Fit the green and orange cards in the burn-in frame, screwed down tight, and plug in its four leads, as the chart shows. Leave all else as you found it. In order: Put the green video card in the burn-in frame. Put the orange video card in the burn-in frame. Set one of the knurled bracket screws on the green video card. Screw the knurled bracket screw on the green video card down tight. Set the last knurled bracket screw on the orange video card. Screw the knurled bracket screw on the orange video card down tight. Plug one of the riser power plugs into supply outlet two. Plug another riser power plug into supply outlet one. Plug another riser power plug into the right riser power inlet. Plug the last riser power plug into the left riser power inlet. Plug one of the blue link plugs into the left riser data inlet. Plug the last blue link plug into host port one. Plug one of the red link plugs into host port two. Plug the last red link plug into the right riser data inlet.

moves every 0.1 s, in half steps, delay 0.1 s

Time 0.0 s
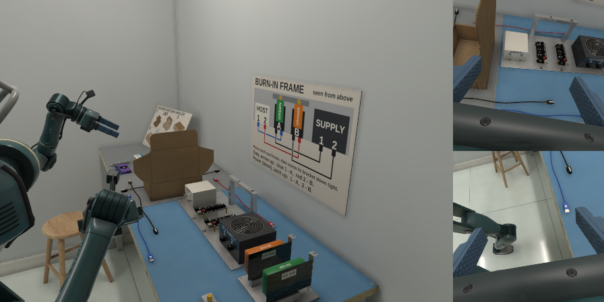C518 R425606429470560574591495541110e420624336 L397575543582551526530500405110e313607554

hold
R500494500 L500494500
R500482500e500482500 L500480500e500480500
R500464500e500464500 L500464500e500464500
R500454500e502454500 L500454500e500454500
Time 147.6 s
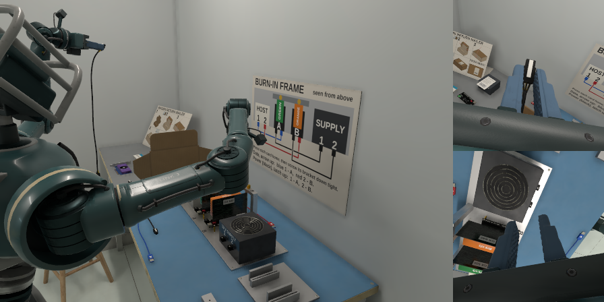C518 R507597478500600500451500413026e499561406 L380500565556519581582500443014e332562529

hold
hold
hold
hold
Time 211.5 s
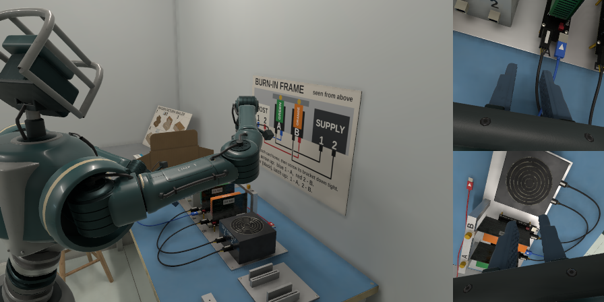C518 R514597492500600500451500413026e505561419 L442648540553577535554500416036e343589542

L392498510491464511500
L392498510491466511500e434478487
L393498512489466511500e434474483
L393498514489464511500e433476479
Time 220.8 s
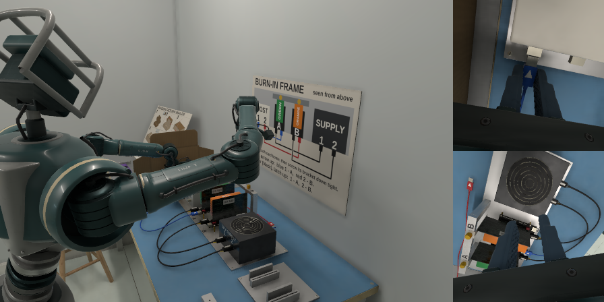C518 R514597491500600500451500413026e506561419 L443658571511599506545500411015e369590541

hold
hold
hold
L500498500
L502496502
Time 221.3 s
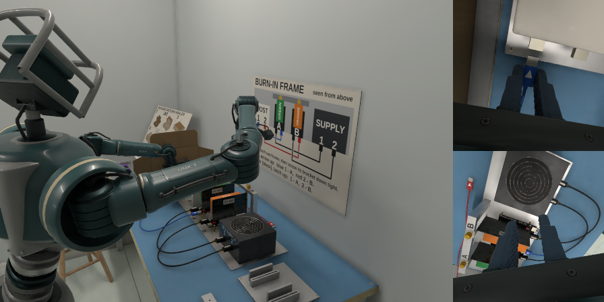C518 R514597492500600500451500413026e505561419 L442658571511599506545500411015e368590541

L506496503498500500500
L511498505
L513500505
L513500505
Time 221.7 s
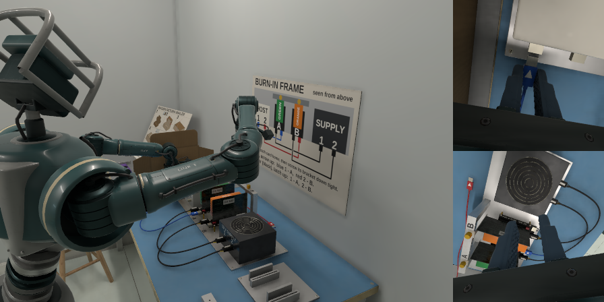C518 R514597492500600500451500413026e505561419 L444658572511599505545499411015e371590540

L513500507
L517498508
L513498507
hold
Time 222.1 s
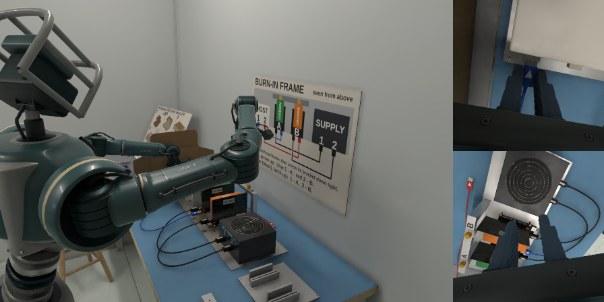C518 R513596491500600500451500413026e505561419 L445658573509599504545499411015e374590539

hold
L513498507
L517498508
L519498510
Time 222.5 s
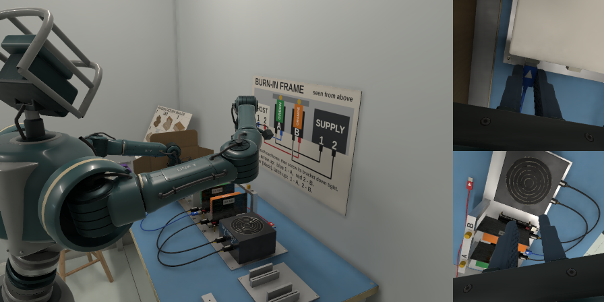C518 R513596491500600500451500413026e505561419 L445658573509600504545499411015e375590539

L521498512
hold
L513498507
L504498504
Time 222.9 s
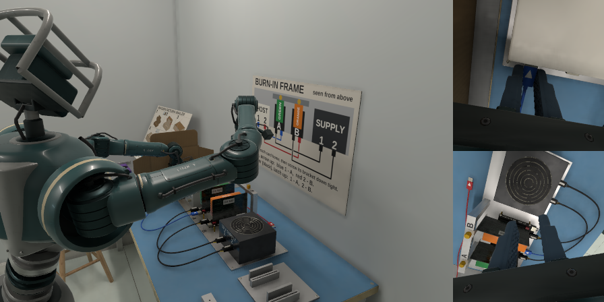C518 R513596491500600500451500413026e505561419 L446658573509600504545499411015e376590539

L498498498
L496498498
hold
hold
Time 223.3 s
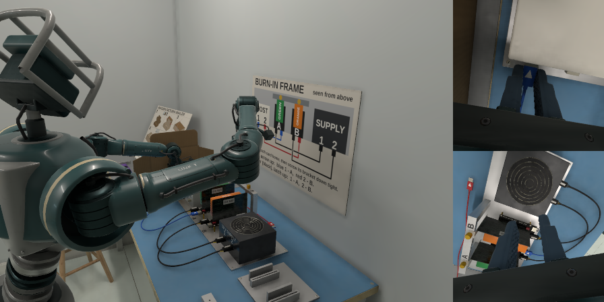C518 R514597492500600500451500413026e506561419 L446658573511599505545500411015e374590540

R500470500e494474499 L496498498500500500510
R500440500e487450505 L496496498500500500504
R498428500e483444506 L496486498e494486505
R498438500e483454508 L498472496
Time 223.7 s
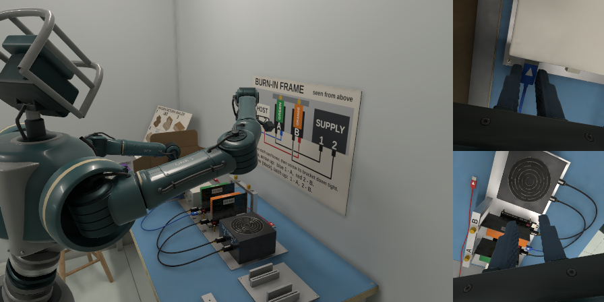C518 R513586492500600500451500413026e503553420 L446657573511599505545500411019e373589540

R502462500 L499444488
L500418480500502502500
L500400486
L499392494
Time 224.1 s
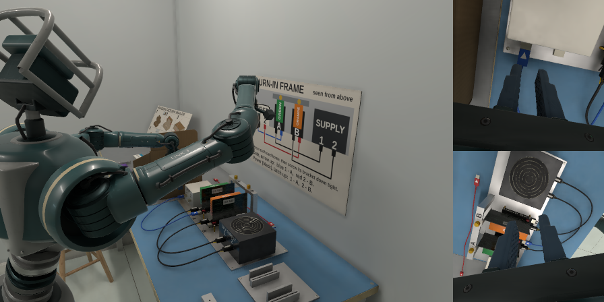C518 R514582492500600500451500413026e502549421 L446638570511599505545500410019e370581542

R498500500 L498390498500500500500
L498388500
L500390500
L502388500
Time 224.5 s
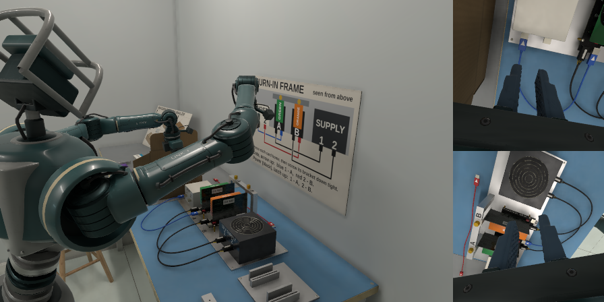C518 R513582492500600500451500413026e502549421 L446616570511599505545500411019e370570542

L500392500500500502500
L500392500
L500390500
L500394502
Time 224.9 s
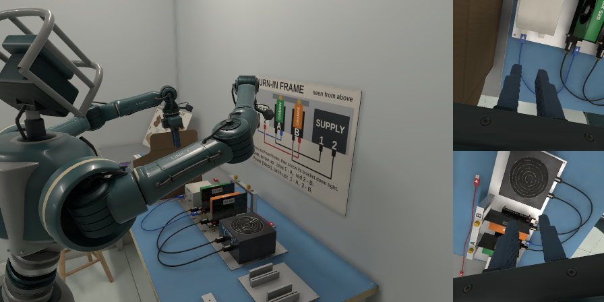C518 R513582492500600500451500413026e502549421 L446592570511599505545500411019e374559540

L500416500
L500440500
L500468502
hold
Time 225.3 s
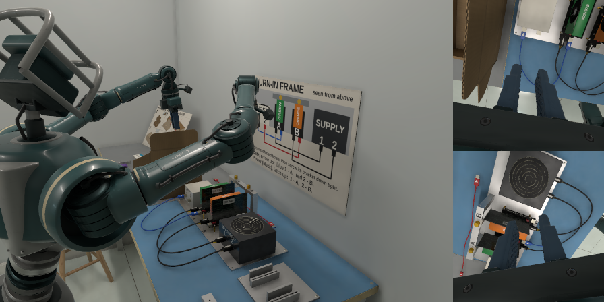C518 R513582492500600500451500413026e502549421 L446578570511599505545499411019e378552537

hold
L500500500
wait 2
B501502500
B503505500
B505509500
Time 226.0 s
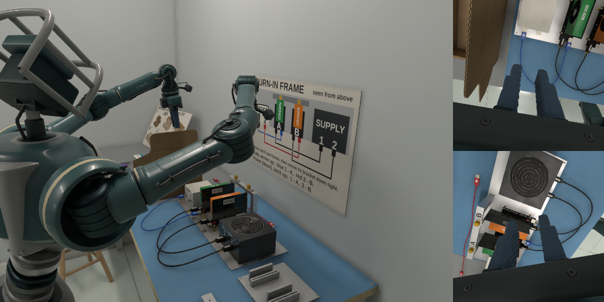C518 R513582492500600500451500413026e501549422 L446578571511599505545500411019e377552538

B506512500
B507514501
R500500500 B509516501
B510519500
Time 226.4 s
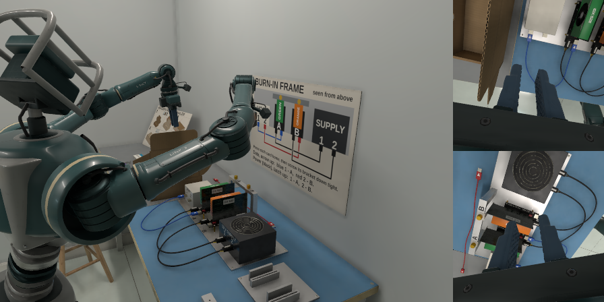C518 R511581499500600500451500413026e499549429 L443578577511599505545500411019e375552545

B512521500
B513523501
B514526501
B515528501
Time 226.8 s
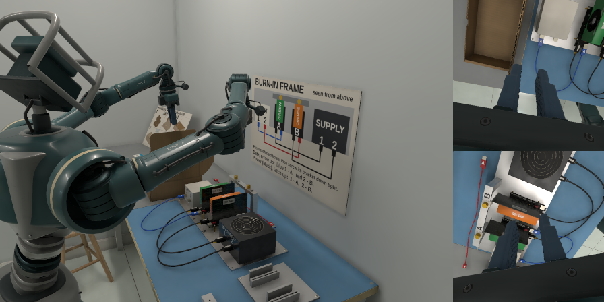C518 R508582510500600500452500413026e496549440 L440578588511599505545500411019e372552556

B517530500
B518532501
L500502500 B518533501
B518534501
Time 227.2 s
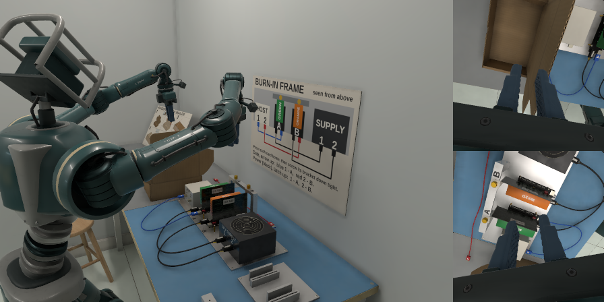C518 R503582526500600500452500412026e491549455 L435578603511599505545499411019e366552571

B519536501
B520537501
B521538501
B522539501
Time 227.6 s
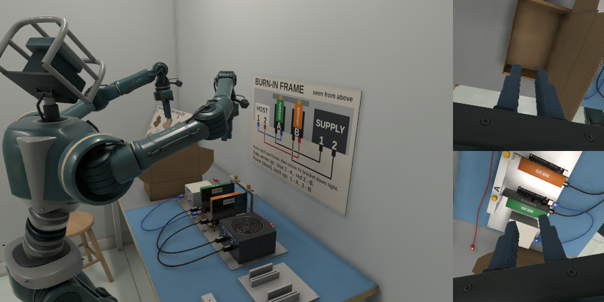C518 R497582543500600500452500412026e486549473 L428578621511599505546499411019e360552588

B522540501
B522540501
B522540501
B521539501
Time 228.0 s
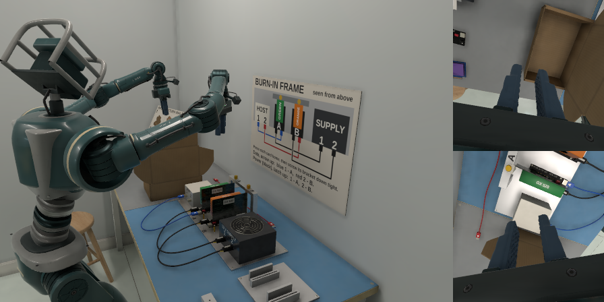C518 R490582563500600500452500412026e479549492 L422578640511599505546499411019e354552607

B521539501
B522539500
B521538500
B520537501
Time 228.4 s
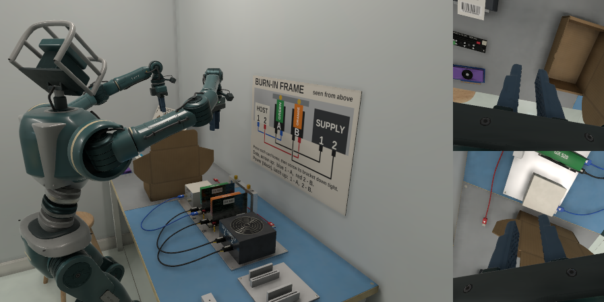C518 R484582582500600500452500412026e474549511 L416578659511599505546499411019e348552626

B519536501
B519535501
B519533501
B518532501
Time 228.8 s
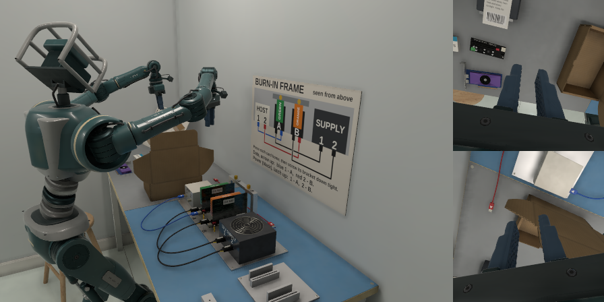C518 R479582599500600500453500412026e468549528 L410578676511599505546499411019e342552642

B516530501
B515528501
B514526501
B513524500
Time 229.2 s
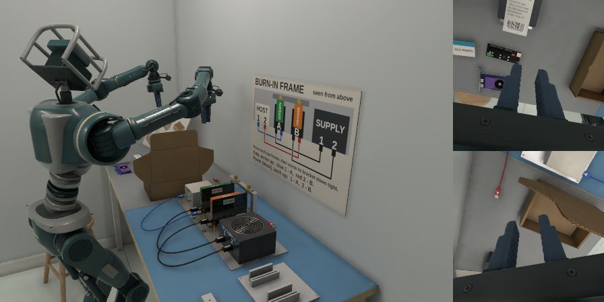C518 R474582612500600500453500412026e463549542 L405578689511599505547499412019e337552656

B512521500
B511519500
B509517501
B508514501
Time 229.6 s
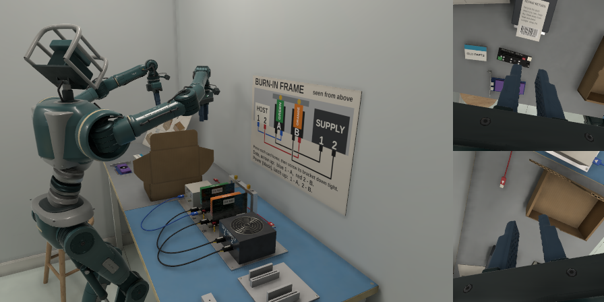C518 R471582622500600500453500412026e460549551 L402578699511599505547499412019e334552665

B506512500
B505509500
B503506500
hold
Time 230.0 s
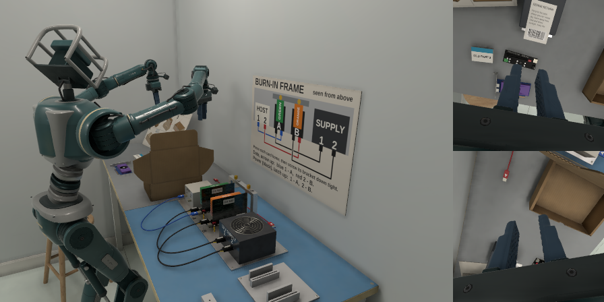C518 R469582626500600500453500412026e459549556 L400578703511599505547499412019e332552669

hold
hold
R500500500500460500500e498490498
R500500500500420500500
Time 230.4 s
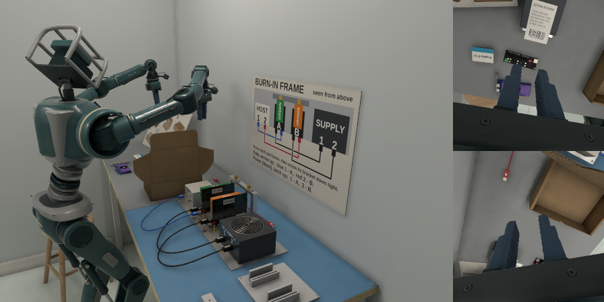C518 R469582626500600500472500404026e459549555 L400578703511599505547499412019e332552669

R500500500500404502500
R500500500500404502500
R500500500500404502500
R500500500500406500500
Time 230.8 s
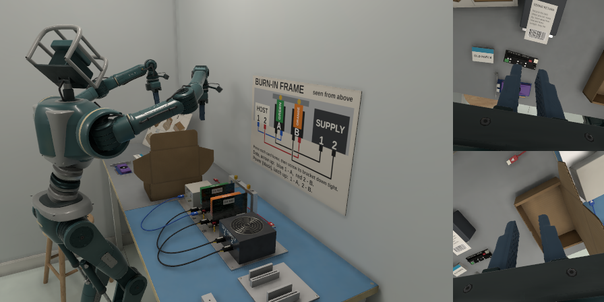C518 R469582626500600500534500406026e459549555 L400578703511599505547499412019e332552669

R500500500500404500500
R500500500500402500500
R500500500498404502500e496492500
R500500500498404502500e494482499
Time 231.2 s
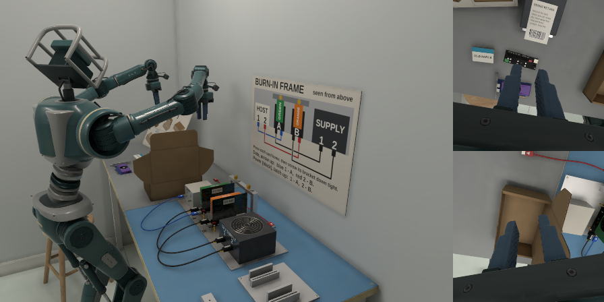C518 R469582626500600500588500453026e459549556 L400578703511599505547499412019e332552669

R500500500500406500500
R500500500500404500500
R500500500500404502500
R502502502502410502510
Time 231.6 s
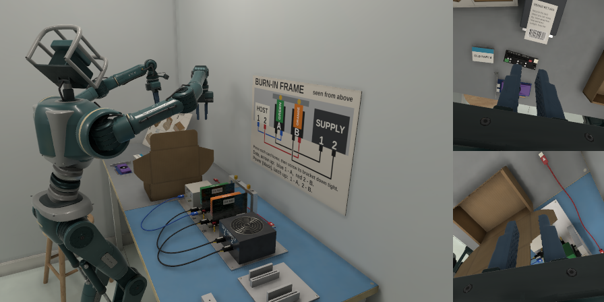C518 R469582626500600500597500523026e459549555 L400578703511599505547499412019e332552669

R512514503508444503500
R525532503515480508500
R541552508522498514500
R551564510530500517500
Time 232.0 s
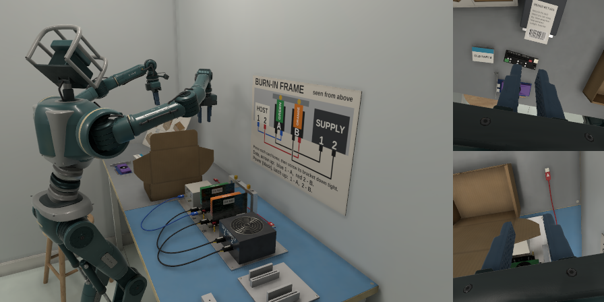C518 R474588627494599510589500546036e462554551 L400578703511599505547499412019e332552669

R554570512534500516500
R554574512534502516500
R548580515532502519500
R540588516532500519500
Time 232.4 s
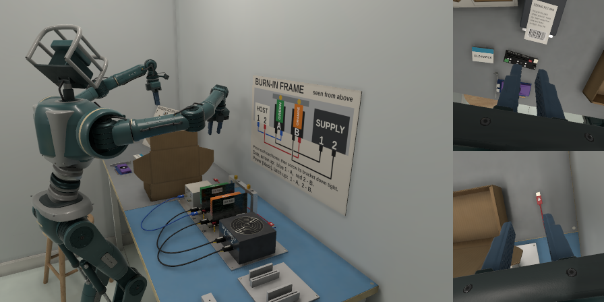C518 R486604630482592534589501546036e468568543 L400578703511599505547499412019e332552669

R526594519532500515500
R512600521528500513500
R500602522526500513500
R496602523523500512500
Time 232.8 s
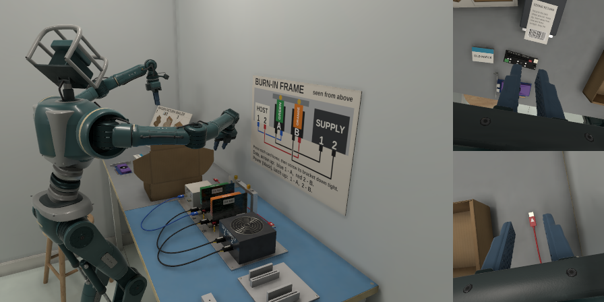C518 R489626635472580553589500546036e468583540 L400578703511599505547499412019e332552669

R494600521519500510500
R492594517515500506500
R489584513508500503500
R493570507504502502500
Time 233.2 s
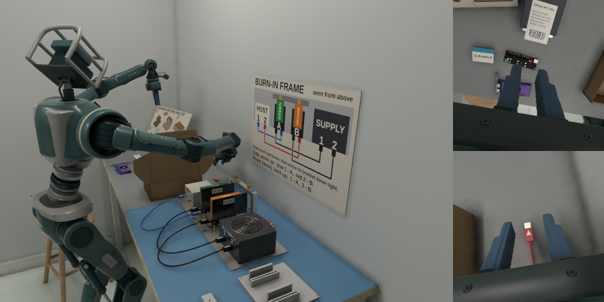C518 R488646638468572561589500547036e464596543 L400578703511599505547499412019e332552669

R494556505
R496538502500500500500
R496520502
R498506500
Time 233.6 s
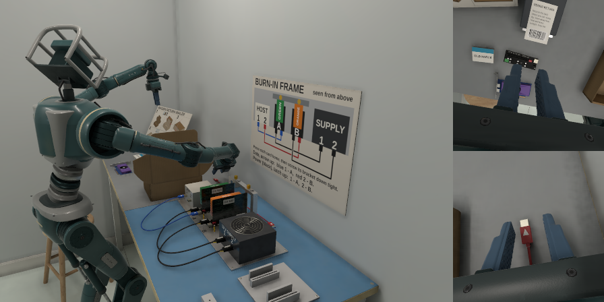C518 R487655639468572562589500546036e462600546 L400578703511599505547499412019e332552669

hold
hold
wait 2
R500498502
hold
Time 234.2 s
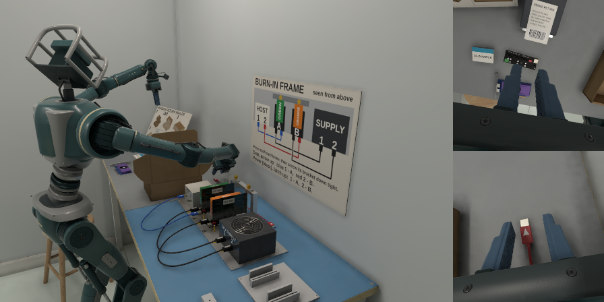C518 R487655639468572562589500546036e462600546 L400578703511599505547499412019e332552669

hold
hold
R493524493500500500491
R487544487500502500500
R489544489
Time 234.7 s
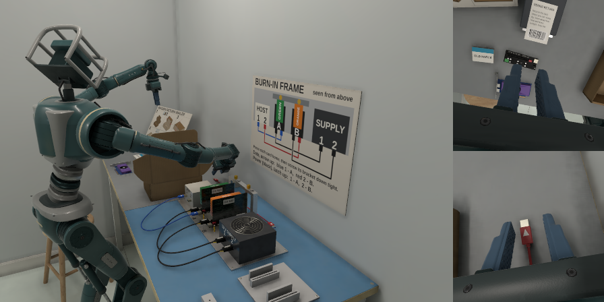C518 R486658638468572561589500546028e462602544 L400578703511599505547499412019e332552669

R496530496
R500516500
hold
hold
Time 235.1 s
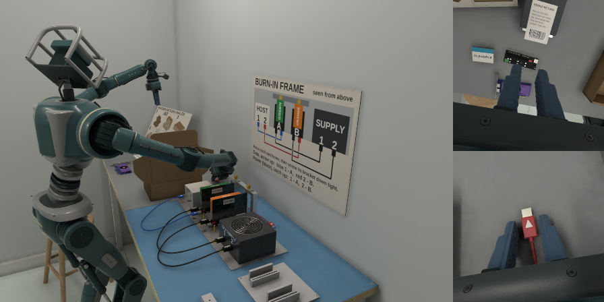C518 R485664638468572562589500545027e460604545 L400578703511599505547499412019e332552669

R500500500500500500473
hold
hold
hold
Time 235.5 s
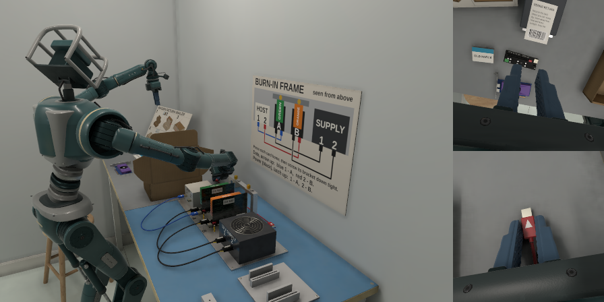C518 R485664638468572562589500545015e460604545 L400578703511599505547499412019e332552669

hold
hold
R504486500
R510468501
R514450500
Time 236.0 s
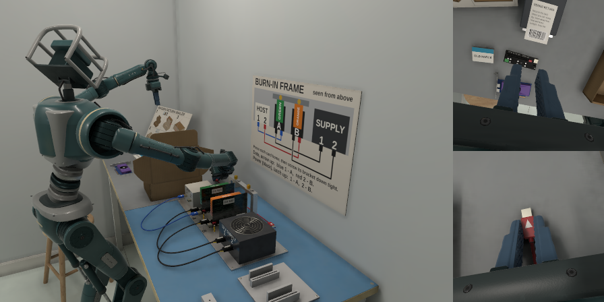C518 R486662638469572562589500545014e461603544 L400578703511599505547499412019e332552669

R514438498
R517424494502500502500
R517416488504500504500
R518408480508502503500
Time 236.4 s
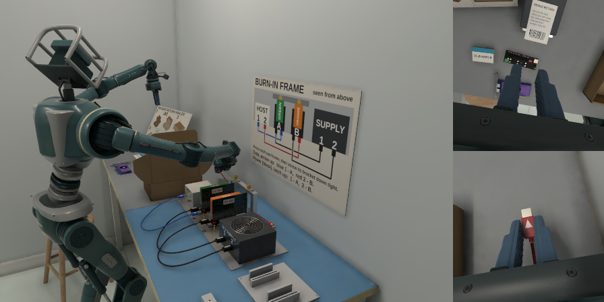C518 R489647637468571563589500545014e465596540 L400578703511599505547499412019e332552669

R517402474509502505500e521460453
R517398472509504505500
R517396472511504505500
R517400470511506505500
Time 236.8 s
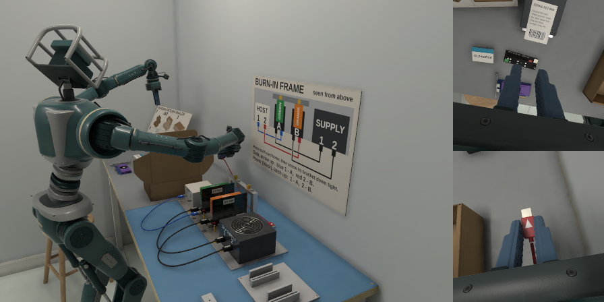C518 R493626631468566568590500543014e469588530 L400578703511599505547499412019e332552669

R519400470511508505500
R521400468511512505500
R524400465510514503500
R524402463512518503500
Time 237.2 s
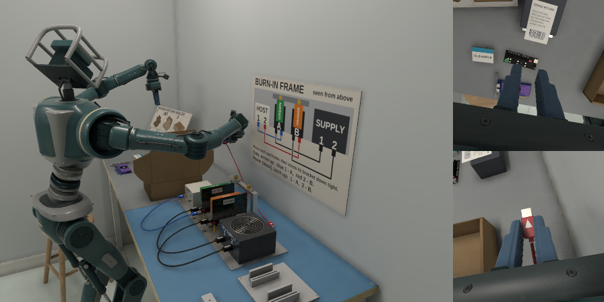C518 R497603624471559575593499536014e471582520 L400578703511599505547499412019e332552669

R526404461512522503500
R528406459512524503500
R527404457514524502500
R527406455514524502500
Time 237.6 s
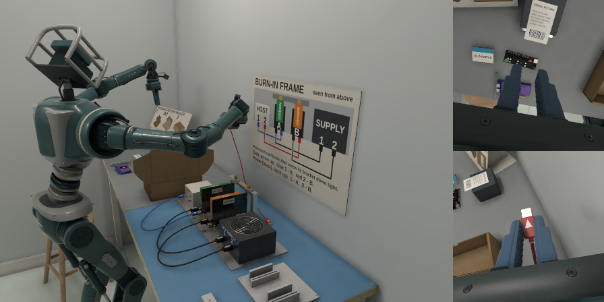C518 R503582615484551585598498520014e470576508 L400578703511599505547499412019e332552669

R529404455512526503500
R529406457512528501500
R529404457512528501500
R529404455512528501500e491468469
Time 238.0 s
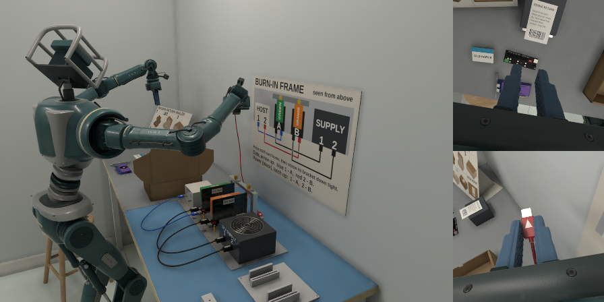C518 R509561605501542591600499499014e469571500 L400578703511599505547499412019e332552669

R529406455512528499500
R529406453514530496500
R529404453512530497500
R529402453512530497500
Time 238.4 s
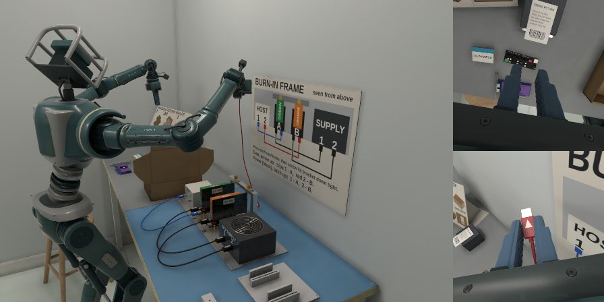C518 R515541594521533592598499478014e467565495 L400578703511599505547499412019e332552669

R531404452511530495500
R529404453510532495500
R527402453510530497500
R525400455510530497500
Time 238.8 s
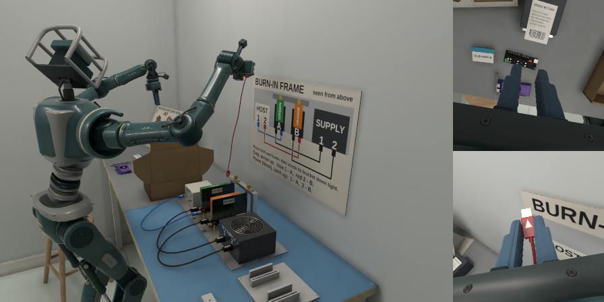C518 R521519584542525587590499456014e466559496 L400578703511599505547499412019e332552669

R524400457508528495500
R520400460506526495500
R516404462506524497500
R511420471504518498500
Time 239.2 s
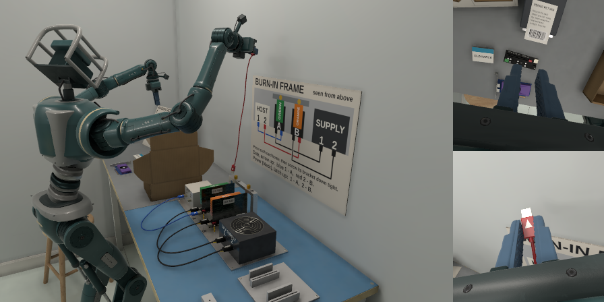C518 R526498574559519578580500439014e465548502 L400578703511599505547499412019e332552669

R508442481502512498500
R505470491502506498500
hold
hold
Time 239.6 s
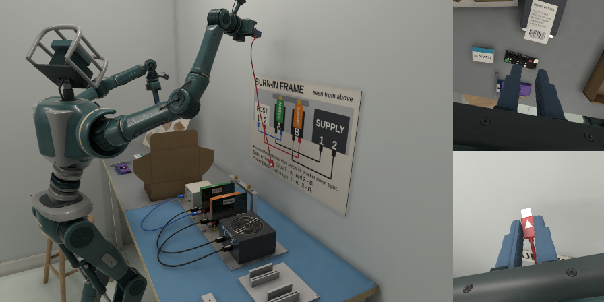C518 R527487571565517574575500434014e464543505 L400578703511599505547499412019e332552669

hold
hold
hold
hold
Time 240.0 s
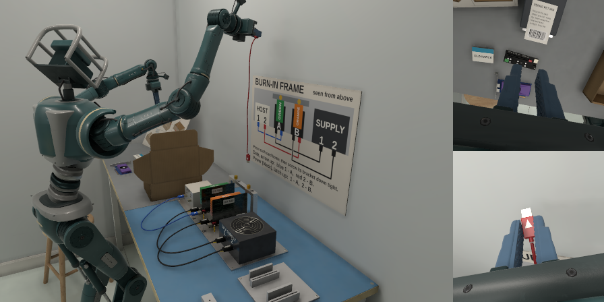C518 R527487571565517574575500434014e464543505 L400578703511599505547499412019e332552669

hold
hold
hold
hold
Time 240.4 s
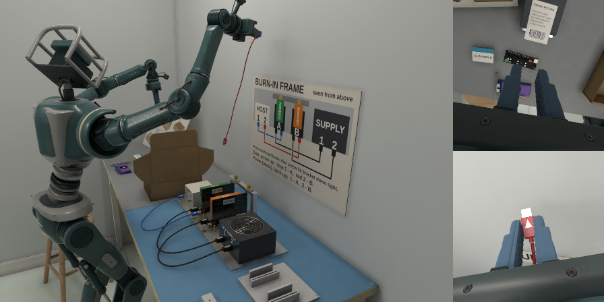C518 R527487571565517574575500434014e464543505 L400578703511599505547499412019e332552669

hold
hold
hold
hold
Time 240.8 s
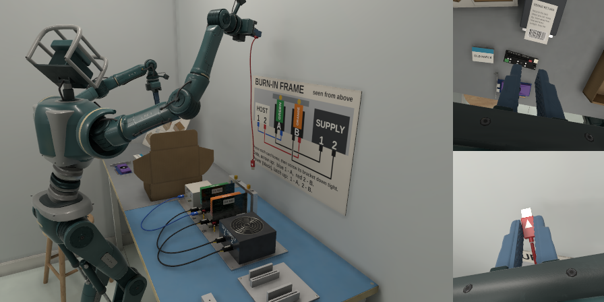C518 R527487571565517574575500434014e464543505 L400578703511599505547499412019e332552669

hold
hold
hold
hold
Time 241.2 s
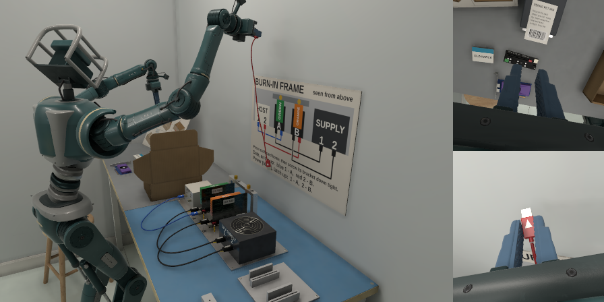C518 R527487571565517574575500434014e464543505 L400578703511599505547499412019e332552669

hold
hold
hold
hold
